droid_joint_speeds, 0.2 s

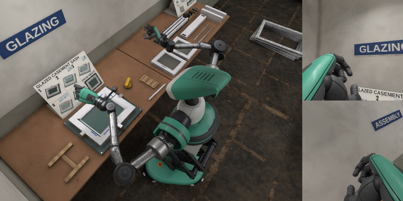R joints -30 101 50 125 11 -51 153, 606 -297 395, 88 42 -22, 48 -80 37, 11, tips 17 29 107, 17 66 108, 6 44 74, -10 40 66, -21 39 59. L joints 113 81 -91 126 7 -51 119, 603 291 392, 89 -24 -40, -46 -50 -73, 11, tips 17 -29 106, 18 -65 107, 6 -44 74, -10 -40 66, -21 -39 60. Torso joints 203. Base. Camera -43 623 1263, 27 -47 -84, -82 -57 5

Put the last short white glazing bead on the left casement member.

[0.00, 0.00, 0.00, -0.01, 0.00, 0.01, 0.00, 0.88, 0.000, 0.000, 0.000, 0.000, 0.000, 0.000, 0.000, 0.000, 0.000, 0.000, 0.000, 0.000, 0.000, 0.000, 0.000, 0.09, -0.44, 0.06, -0.02, 0.58, -0.46, -0.60, 0.87, 0.000, 0.000, 0.000, 0.000, 0.000, 0.000, 0.000, 0.000, 0.000, 0.000, 0.000, 0.000, 0.000, 0.000, 0.000, 0.000, 0.000, 0.000, 0.00]
